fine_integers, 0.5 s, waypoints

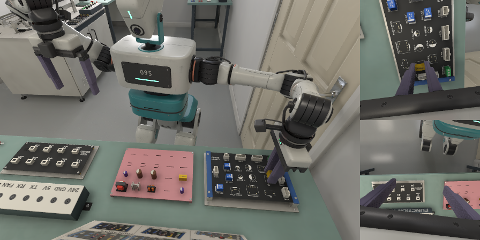R 334 -165 241, 0 0 -100, 0 100 0, 128. L 390 487 64, 0 0 -100, -98 -17 0, 25. Base. Camera 753 302 583, -70 -19 -69, -25 97 -1
33392,-16503,24132,0,31413,1,12800,39045,48747,6429,24067,-20175,41,2483,0,0,0

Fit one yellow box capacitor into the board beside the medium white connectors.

33395,-16501,24129,-1,31414,0,12800,39010,48675,4889,24058,-20177,27,1494,-10,2,-1
